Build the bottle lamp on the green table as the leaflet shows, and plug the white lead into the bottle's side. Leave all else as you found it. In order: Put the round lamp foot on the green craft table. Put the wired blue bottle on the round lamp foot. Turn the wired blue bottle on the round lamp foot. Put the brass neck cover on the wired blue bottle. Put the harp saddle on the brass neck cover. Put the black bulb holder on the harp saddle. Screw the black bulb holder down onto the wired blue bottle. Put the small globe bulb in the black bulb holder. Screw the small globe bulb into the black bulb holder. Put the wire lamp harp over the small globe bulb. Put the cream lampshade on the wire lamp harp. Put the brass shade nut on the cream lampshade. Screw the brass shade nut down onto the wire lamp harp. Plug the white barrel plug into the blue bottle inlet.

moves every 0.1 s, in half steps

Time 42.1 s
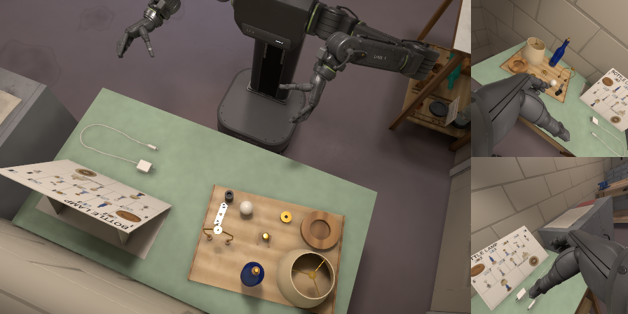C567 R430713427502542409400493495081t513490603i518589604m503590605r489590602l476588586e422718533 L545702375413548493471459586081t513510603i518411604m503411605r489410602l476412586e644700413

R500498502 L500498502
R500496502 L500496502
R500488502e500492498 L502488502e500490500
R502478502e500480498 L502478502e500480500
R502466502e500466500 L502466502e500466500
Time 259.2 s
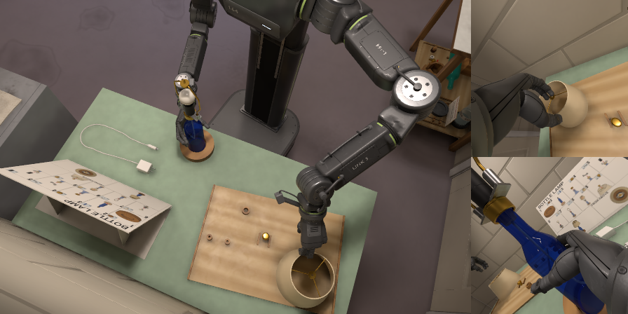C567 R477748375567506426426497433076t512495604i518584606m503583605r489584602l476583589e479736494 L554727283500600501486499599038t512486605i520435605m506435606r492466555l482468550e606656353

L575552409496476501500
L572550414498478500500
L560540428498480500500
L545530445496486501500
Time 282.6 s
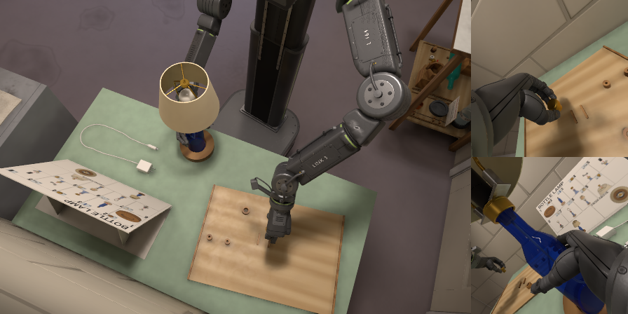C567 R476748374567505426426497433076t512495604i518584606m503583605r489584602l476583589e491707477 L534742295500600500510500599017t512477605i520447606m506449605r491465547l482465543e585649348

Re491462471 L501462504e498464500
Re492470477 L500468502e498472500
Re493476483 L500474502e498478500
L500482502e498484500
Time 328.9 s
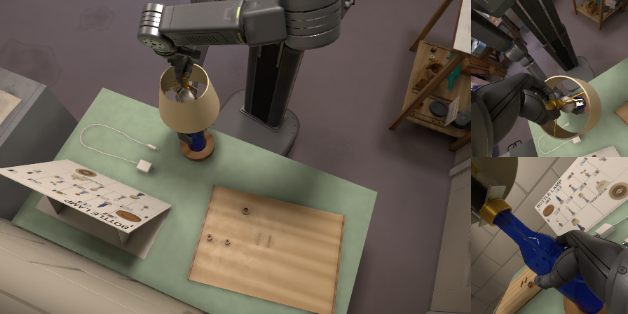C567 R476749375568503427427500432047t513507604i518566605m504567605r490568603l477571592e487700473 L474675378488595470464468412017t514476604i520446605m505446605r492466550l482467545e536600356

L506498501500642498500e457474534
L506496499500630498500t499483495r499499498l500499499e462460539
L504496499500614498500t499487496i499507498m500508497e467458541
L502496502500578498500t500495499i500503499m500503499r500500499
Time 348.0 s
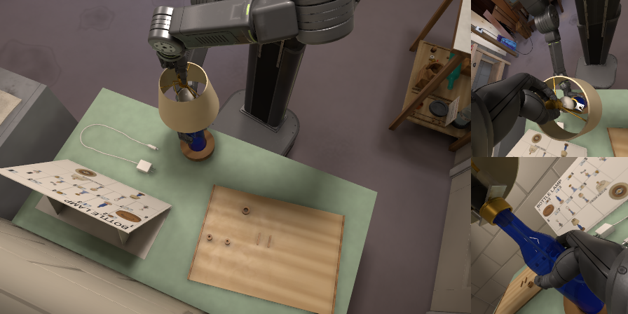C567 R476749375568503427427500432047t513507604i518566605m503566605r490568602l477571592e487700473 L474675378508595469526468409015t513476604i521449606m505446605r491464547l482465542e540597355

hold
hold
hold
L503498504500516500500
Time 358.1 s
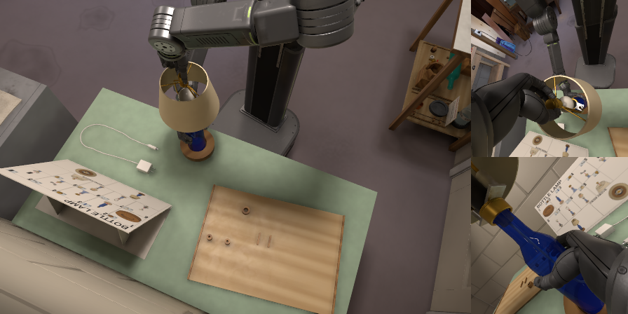C567 R476749375568503426426500432051t513505604i518568605m503568605r490570602l476573591e487700473 L474675378507595469525468408019t515476604i520444606m504443606r491464547l482465543e541598354

Rt500493500i500509500m500508500r500507500l500508498 Lt499508500i500492500m500493500r500500501l500500501
Rt500487500i500514500m500513500r500512500l500510497 Lt498510500i500492500m500492500r501503503l500501503
Rt500483497i500514500m500516500r500515500l500511495 Lt498508500m501494499r500502505l501502504
Rt500492499l500507497 Lr500501503l501501504
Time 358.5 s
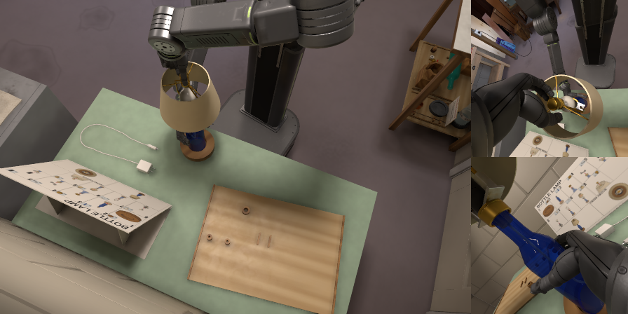C567 R476749375568503427426500432077t513492604i518582606m503581605r489582602l476584588e487700473 L474675378507595469525468408036t514485604i520436606m505436605r492466550l482467545e541598354

Rt500499500i500505499 Lr500500502l500500503
Rt500503501 Lr500500502l500500503
Ll500500501
Lr500500502l500500501
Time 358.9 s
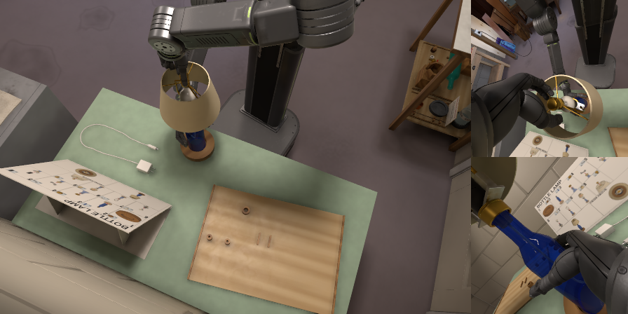C567 R476749375568503427426500432081t513491604i518587605m503587605r489588602l476587586e487700473 L474675378507595469525468408038t513486604i520435606m505435605r492466553l482467549e541598354

Lr500500502l500500501
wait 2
Lr500500501
L501494504
L501482506
L499466508
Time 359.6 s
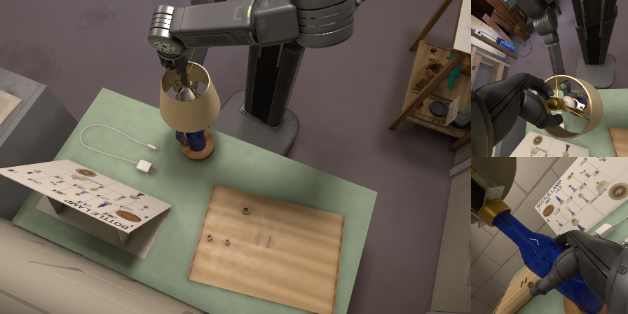C567 R476749375568503427426500432081t513491604i518587605m503587605r489588602l476587586e487700473 L474674378507595469525468408038t513486604i520435606m505435605r492466555l482467550e541598355

L500452510
R497498507 L500448510
R484498521e485502517 L500454510
R470498536e474502533 L499466508
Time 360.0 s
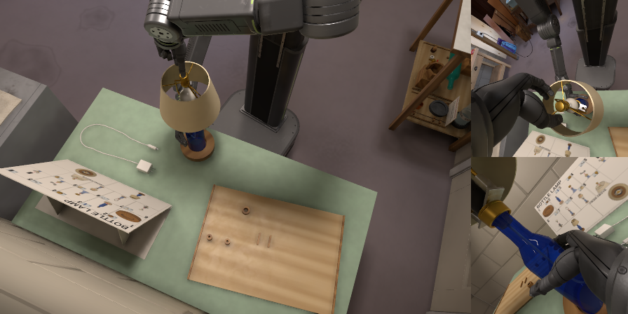C567 R475749376568503426426500432081t513491604i518587605m503587605r489588602l476587586e486700474 L474667379507595469525468408038t513486604i520435606m505435605r492466555l482467550e542594356

R460498548
R456496551 L501492504
R458496548
R468496538
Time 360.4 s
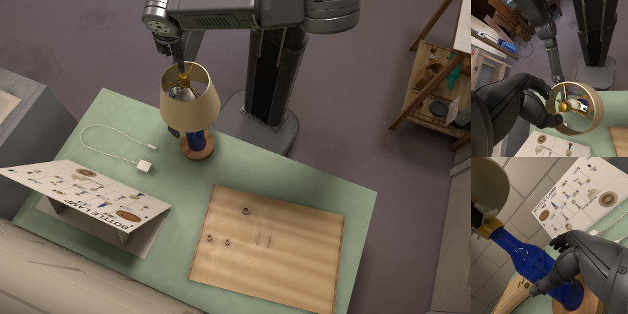C567 R468748384568503427426500432081t513491604i518587605m503587605r489588602l476587586e482700481 L473664380507595469525468408038t513486604i520435606m505435605r492466555l482467550e542593356

R482498524
hold
hold
hold
hold
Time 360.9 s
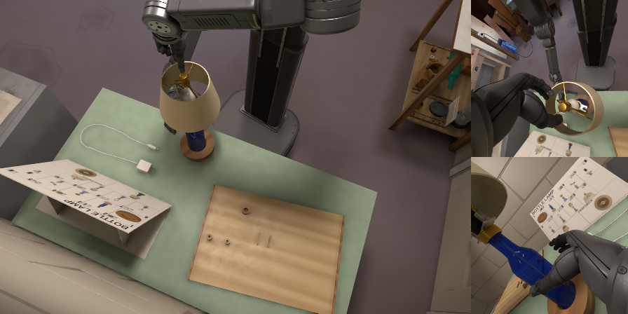C567 R466748386568503427426500432081t513491604i518587605m503587605r489588602l476587586e481700483 L474664380507595469525468408038t513486604i520435606m505435605r492466555l482467550e542593356

R500498502
Lt499504501i500494501m500498501r500500502
Lt499513501i499486501m499490502r500501515l501502509
Lt500520500i498481499m499482501r498484539l500496528
Lt500520498i498482497m498479499r497453544l497471540
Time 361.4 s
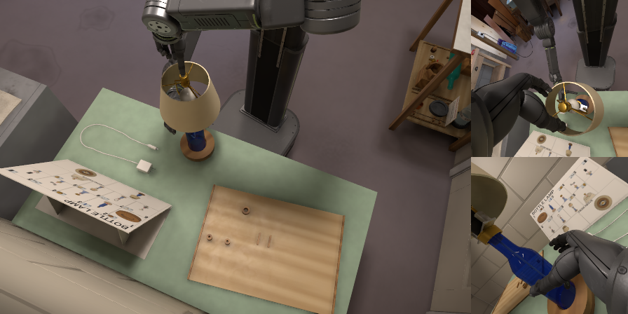C567 R466748387568503427426500432081t513491604i518587605m503587605r489588602l476587586e481700483 L474664380507595469525468408068t512502605i519419606m505422607r491462584l483468569e542593356

Lm499485499r497448531l493446527
Lm499492499r500458508l494454510
Li500498500r501483498l498471495
Lr501492498l500489495
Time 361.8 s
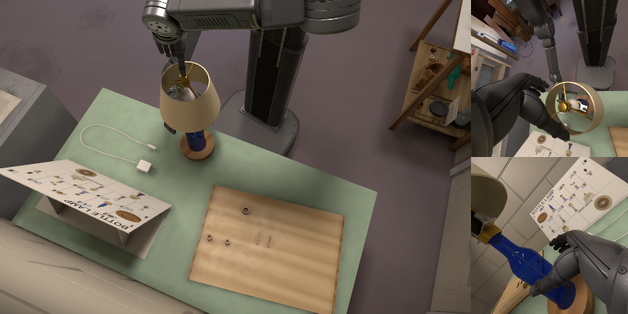C567 R466748387568503427426500432081t513491604i518587605m503587605r489588602l476587586e481700483 L474664380507595469525468408081t512510603i518410604m504411605r490413602l476416588e542593356

hold
Ri499501500m500497500
Rt500499500i498501500m500481498r500487501l501496502
Ri496501500m501459483r500464493l502475505
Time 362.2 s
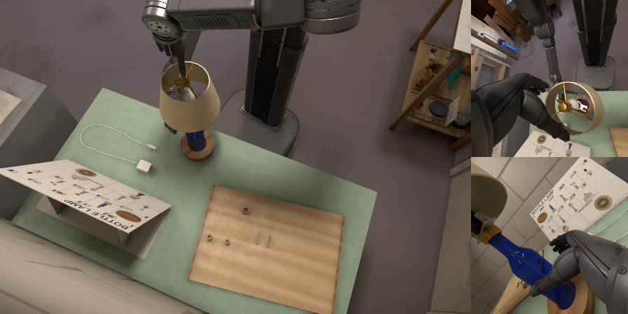C567 R466748387568503427426500432079t513491603i517588604m503575604r489580603l477584588e481700483 L474664380507595469525468408081t512511603i518411604m503411605r490410602l476412586e542593356

Rt500499500i496501500m502457467r502449469l506452493
Rt500499500m502471463r502461455l506451469
Rm501488477r502482463l503471460
Ri499501500l501493471
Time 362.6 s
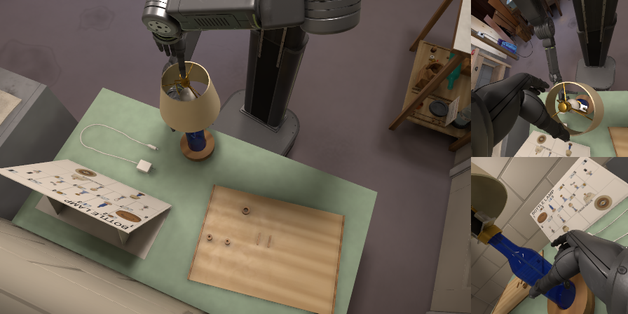C567 R466748387568503427426500432061t513490603i513589604m505537567r491533559l482531557e481700483 L474664380507595469525468408081t512511603i518411604m503411605r490410602l476412586e542593356

Rm500499495r500500495l500501491
Rr500500498l501500498
Rl501500498 L502498502
Rr500500499l501500498e498512511 Le500506502
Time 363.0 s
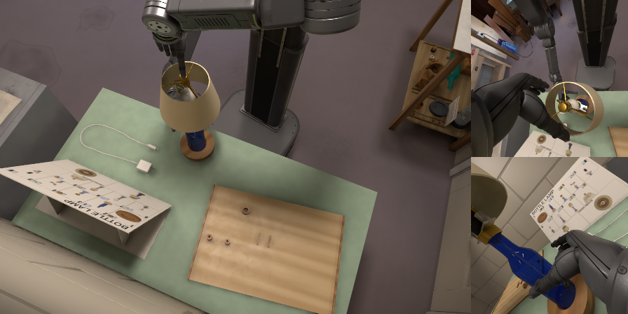C567 R466748387568503427426500432060t513489603i513588604m505537563r492533556l482532551e481700483 L474664380507595469525468408081t512511603i518411604m503411605r490410602l476412586e542593356

Re500524520 Le503514504
R502498502l500501499e501534530 Le505520505
Re502540532 L500496502e507524505
Re500540533 Le507528507
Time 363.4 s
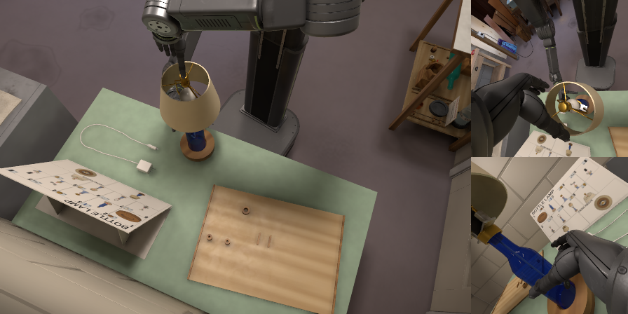C567 R466748387568504427427500432060t513489603i513588604m505537563r492533556l482533550e481705487 L474664380507595469525468408081t512511603i518411604m503411605r490410602l476412586e543595357

Re499540529 L502498502e505528505
R500498500e498534523 L502500502e505524505
Re497526517 Le503520504
hold
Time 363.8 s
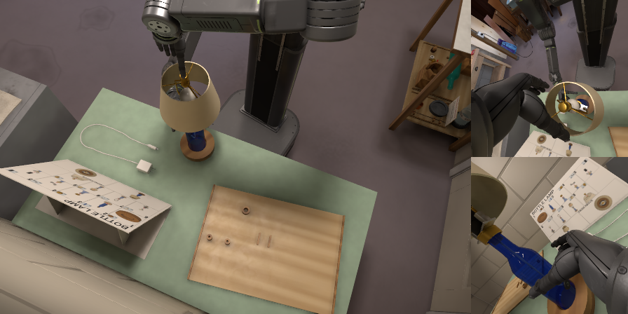C567 R466748386568504427427500432060t513489603i513588604m505537563r492533556l482533550e481711492 L474664380507595469525468408081t512511603i518411604m503411605r490410602l476412586e544599358

R502500502
hold
hold
hold
Re513502492
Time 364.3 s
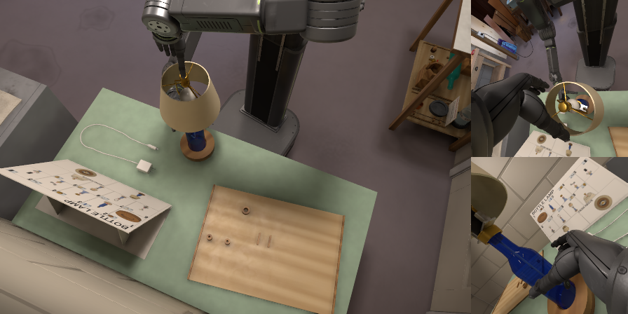C567 R466748387568503427427500432060t513489603i513588604m505537563r492533556l482533550e481711492 L474664380507595469525468408081t512511603i518411604m503411605r490410602l476412586e544600358

Re522504488
R498500500503500504500t500505501i500494501 L505498493500496498500
R490502500508498509500t500509500i500489495 L510496478503488493500
R479506498517494515500t500512495i500488491 L514496457506478489500
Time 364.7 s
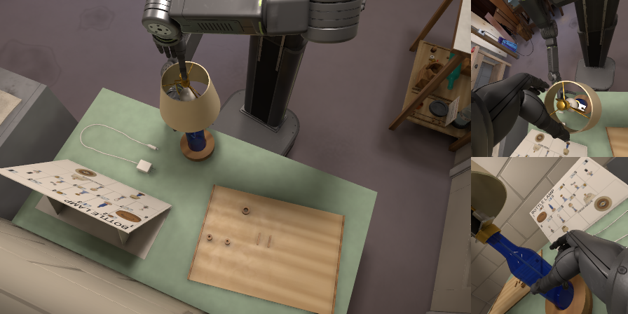C567 R465749386568507427427500432048t513496604i513578605m505537563r492533556l482533550e483712491 L474664378511595470527469409081t512511603i518411604m503410605r490410602l476412586e545600358

R469512496524492522500t500513489i500491489 L519496436509468484500
R462514493530490529500t500512487i500492489 L522494421511462482500
R458516491530490531500t501511491i501490494 L525494414513460481500e513508492
R458514493530488533500t501511496i501490497 L528496409515458481500e509506494
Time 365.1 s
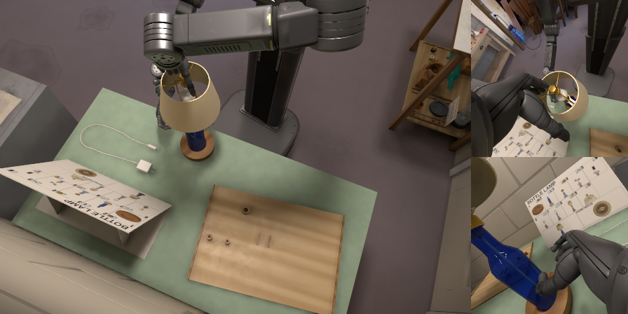C567 R459752385569529434431500428027t513511591i513566592m505537563r492533556l482533550e471711494 L478663365525595481543471415081t512511603i518411604m503410605r490410602l476412586e547602356

R458514493530488533500t501510498i501490499 L530502407515458483500e506514491
R458514493531490535500t500504499i500495500e394466497 L531514411517458483500
R458516493529490535500i501496500e396462488 L530528419517458483500
R458516493529490535500i500498500 L526540432519458484500
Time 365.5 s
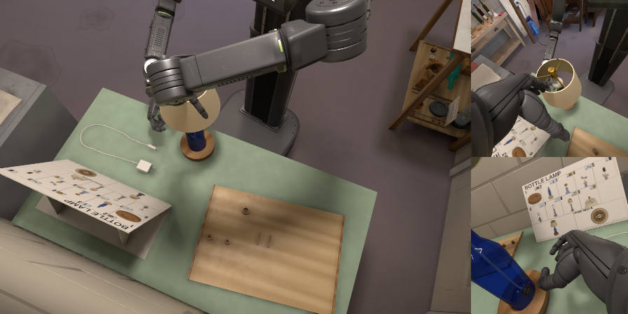C567 R452756384565553446436500423017t514518590i514558592m505537563r492533556l482533550e454706494 L483666351537593499560475424081t512511603i518411604m503410605r490410602l476412586e548606353

R458514493527488536500t500501500 L522548451519458484500
R458514493527488536500t501504500 L517552469520458486500
R460516493527490538500 L515550481520458488500
R460516493527490538500t500504499i501494498m500500499r500500499 L512550488521458490500
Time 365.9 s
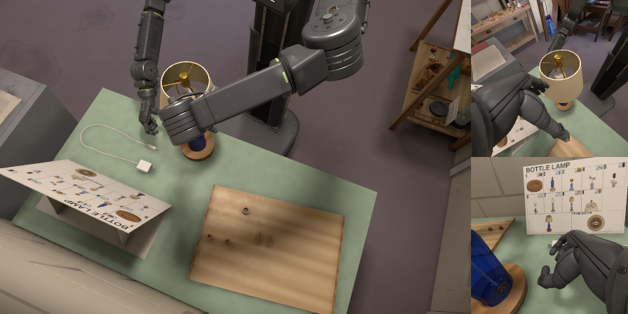C567 R444759383555573459441500419014t514521590i514557591m505537563r492533556l482533550e445702490 L486674346542588520575478438081t512511603i518411604m503410605r490410602l476412586e549613350

R460516491527490538500t500501500i500499500m500500499 L513554494521458492500
R460518491527490538500t500503499i501496499 L511564496523458492500
R462518491525490538500t500500501i500503501m500500501 L512576500523458494500
R462518493526490540500 L512584500523458494500
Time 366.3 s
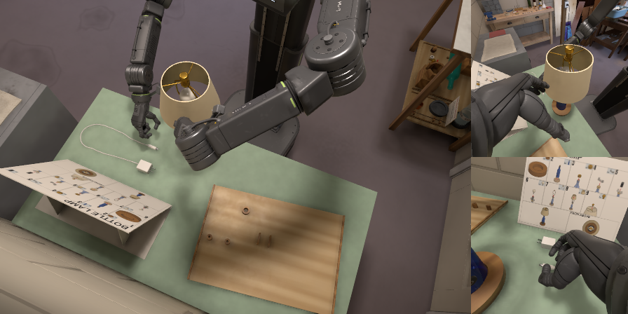C567 R437763382540588474446500416010t514523590i515555591m505537562r492533555l482533550e445703484 L487685346539583541587481455081t512511603i518411604m503410605r490410602l476412586e552621348

R462518491524490540500 L513588504524458496500
R462518491524490540500 L515590503524458498500
R462518493524490540500 L515590503524458500500
R464516492521490539500 L515590503525458502500
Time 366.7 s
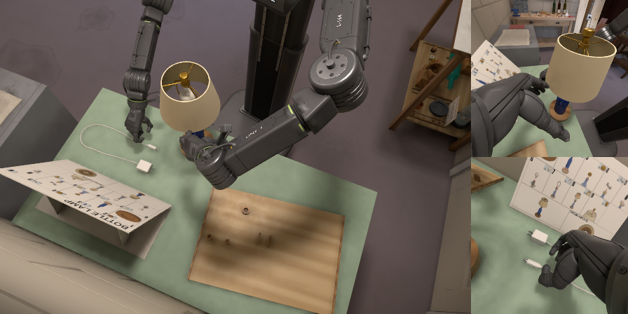C567 R430766381520597489451500413012t514522591i515557592m505537563r492533555l482533550e445703478 L489700346528575561596484475081t512511603i518411604m503410605r490410602l476412586e556632345

R466516492519490537500 L515592503525458502500
R470514493516492532500 L515592503523458502500
R479512496513492526500 L515592505523458504500
R486506499509496517500 L515586505523458506500
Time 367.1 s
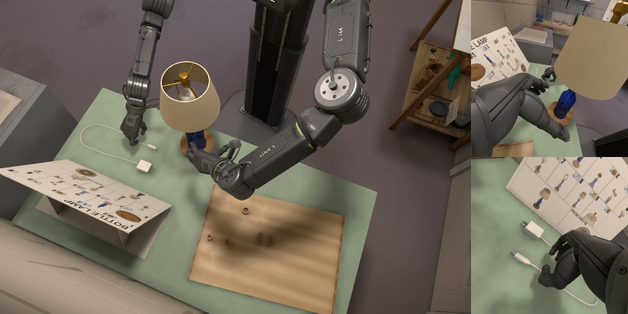C567 R424769380503600498456500410012t514522591i515557592m505537563r492533555l482533550e446703473 L490715347510565575599488497081t512511603i518411604m503410605r490410602l476412586e561644345

L515582505524458508500
L513572506522456508500
L513564506522456508500
R502500502 L510560510522456510500
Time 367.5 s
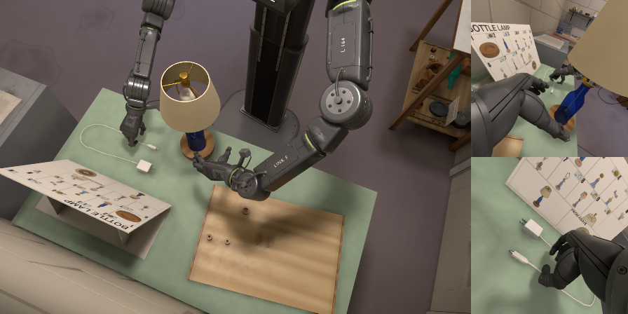C567 R424769380500600500456500410012t514522591i515557592m505537563r492533555l482533550e446703472 L491727348488554583598492520081t512511603i518411604m503410605r490410602l476412586e568656347

L509564515521458513500
L503576526521458513500
L499588537519458513500
L491596550519456515500
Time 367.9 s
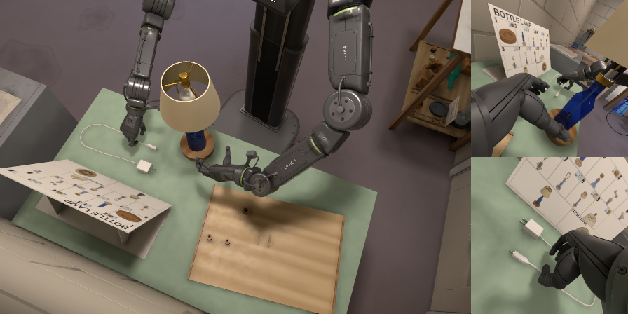C567 R424769380500600500456500410012t514522591i515557592m505537563r492533555l482533550e446703472 L491740352464542583591495541081t512511603i518411604m503410605r490410602l476412586e573669351

L483596562519456517500
L478590569517456517500
L476578569518458519500
L477568565516458519500
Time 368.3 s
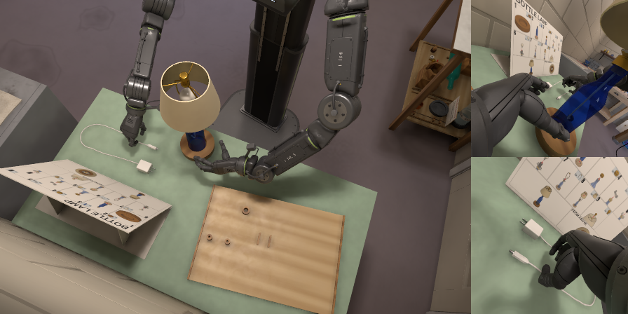C567 R424769380500600500456500410012t514522591i515557592m505537563r492533555l482533550e446703472 L487754362441529576579498562081t512511603i518411604m503410605r490410602l476412586e575686362

L478556559514458520500
L474546558511466514500
L460538560506478509500
L450532560
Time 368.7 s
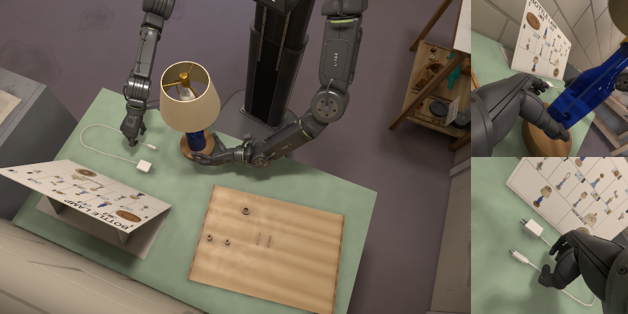C567 R424769380500600500456500410012t514522591i515557592m505537563r492533555l482533550e446703472 L481761371427520565567500574081t512511603i518411604m503410605r490410602l476412586e574697375

L442524559
L447516552
L457510542
L470506528
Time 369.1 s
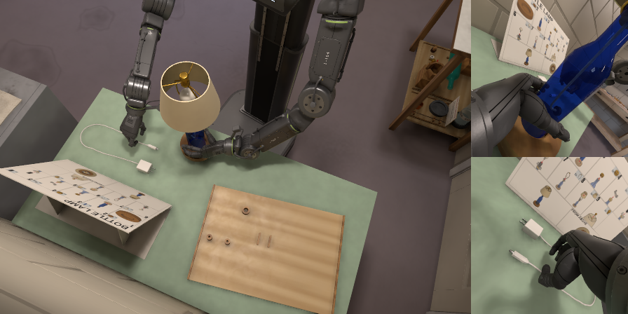C567 R424769380500600500456500410012t514522591i515557592m505537563r492533555l482533550e446703472 L472764379426519565566500575081t512511603i518411604m503410605r490410602l476412586e566702381

L485502517
hold
hold
Lt500490501i500505501m500505500r500505500l500503502
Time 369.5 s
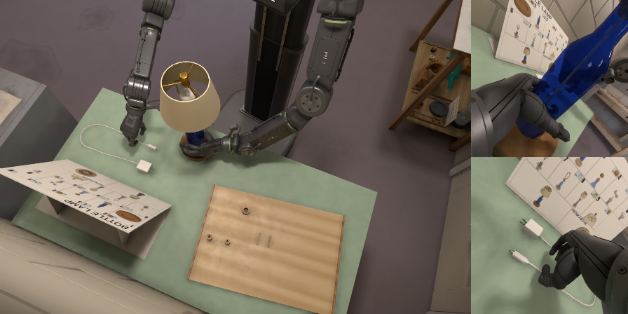C567 R424769380500600500456500410012t514522591i515557592m505537563r492533555l482533550e446703472 L471765381426519565566500575081t512510603i518411604m503411605r490410602l476412586e565702383

hold
Li500505501m500505500r500505500l500503502
Lt500494500i500506500m500505500r500505500l500504502
Lt500494500m500505500r500505500
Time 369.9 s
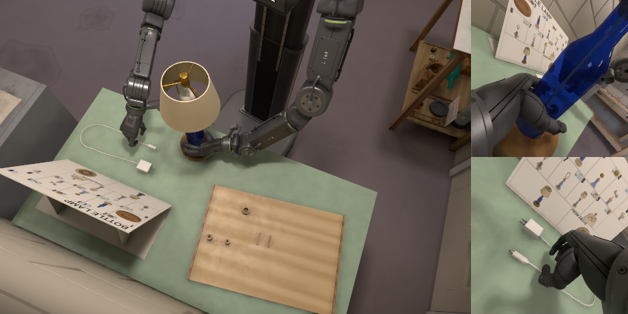C567 R424769380500600500456500410012t514522591i515557592m505537563r492533555l482533550e446703472 L471765381426519565566500575068t512499604i518419606m504418605r490417602l476417588e565702383

Lt500493500i500504500m500505500r500505500l500503502
Lt500493500i500505500m500505500r500505500
Lt500498500i500505500m500505500r500505500l500503501
Li500505500m500505500r500505500l500505502
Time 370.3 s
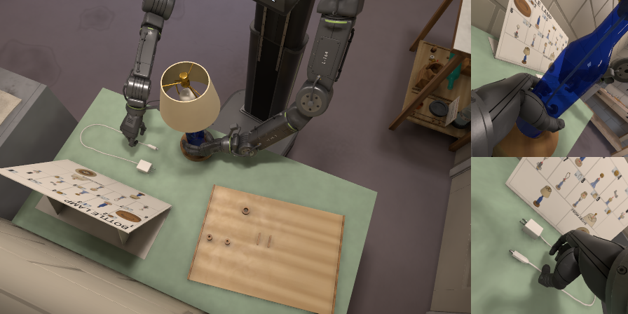C567 R424769380500600500456500410012t514522591i515557592m505537563r492533555l482533550e446703472 L471765381426519565566500575058t513494604i518424605m504423605r490423602l477420590e565702383

Li500505500m500505500r500505500
Li500505500m500505500r500505500l500499500
Li500505500m500505500r500505500
Li500505500m500505500r500505500
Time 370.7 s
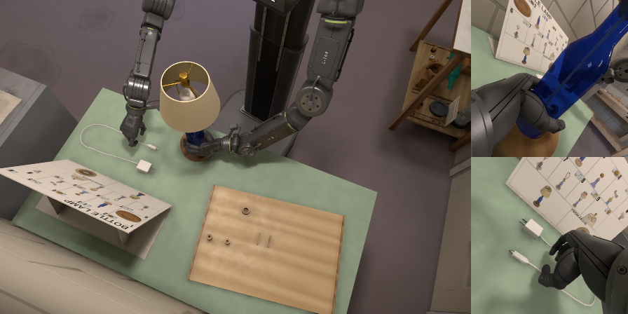C567 R424769380500600500456500410012t514522591i515557592m505537563r492533555l482533550e446703472 L471765381426519565566500575053t513495604i518431605m504430605r490429602l477422591e565702383

Li500505500m500505500r500505500
Li500499500m500505500r499500500
Li500499500m500505500r500499500
Li500501500m499500500r499500500l500499500
Lt501482499i500509499m500503499r500502500
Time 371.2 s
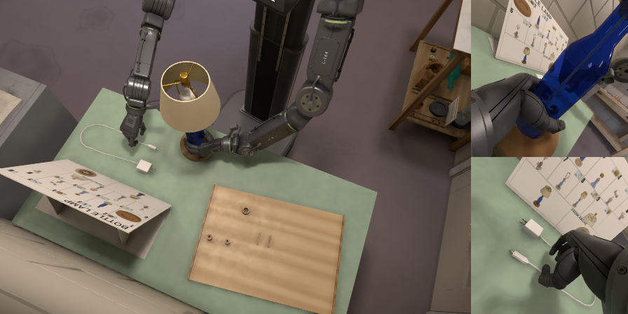C567 R424769380500600500456500410012t514522591i515557592m505537563r492533555l482533550e446703472 L471765381426519565566500575051t513496604i518432605m503434606r489430602l477421590e565702383

Lt502466495i499517497m500508498r500504500l500501500
Lt504457488i499522495m500512497r501506499l500503501
Lt503461489m500513496r501508499l500503501
Ll500503501
